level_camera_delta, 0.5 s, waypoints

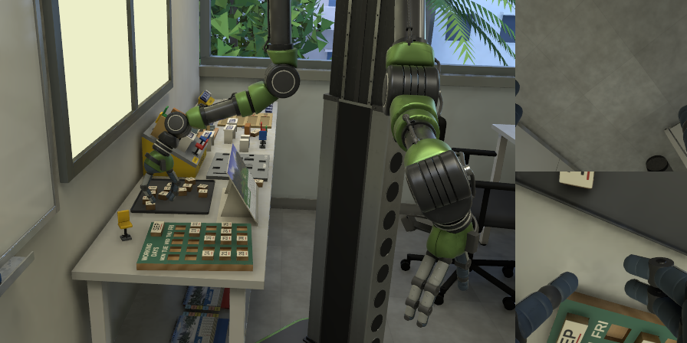R -283 645 1570, 4 100 0, 88 -4 47, 38, tips 0 -28 145, 12 27 146, -12 27 146. L 319 486 776, 0 100 0, 74 0 67, 126, tips 0 75 145, 12 -74 147, -12 -74 147. Base. Camera 720, 1 33 94, 100 -3 0

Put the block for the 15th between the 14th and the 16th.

R431510617501552505501t500500500i500500500m500500500 L500500500500500500500 B500500500
